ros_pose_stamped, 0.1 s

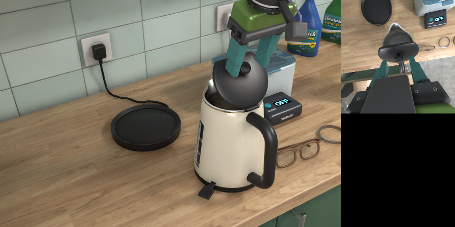R 251 -347 287, 20 -19 -96, -70 -71 0, 55. Camera 191 297 615, 25 -79 -56, -96 -28 -4
pose: {position: {x: 0.2506, y: -0.3468, z: 0.2872}, orientation: {x: 0.916, y: -0.377, z: 0.128, w: 0.053}}
gripper: {position: 0.0550}

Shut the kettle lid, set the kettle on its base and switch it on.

pose: {position: {x: 0.2550, y: -0.3498, z: 0.2832}, orientation: {x: 0.916, y: -0.376, z: 0.130, w: 0.054}}
